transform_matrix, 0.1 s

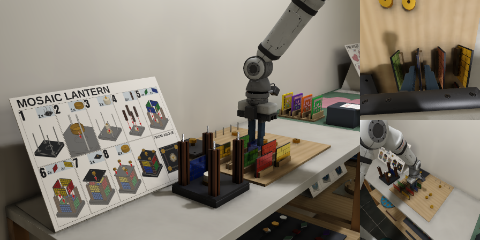R 586 13 58, 0 0 -100, -99 14 0, 18. Camera 119 1107 423, 55 -80 -24, -83 -56 -2
matrix: -0.144 -0.990 0.000 0.586 -0.990 0.144 0.002 0.013 -0.002 0.000 -1.000 0.058; gripper: 0.018

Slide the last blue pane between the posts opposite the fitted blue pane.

matrix: -0.144 -0.990 0.002 0.586 -0.990 0.144 0.001 0.013 -0.001 -0.002 -1.000 0.053
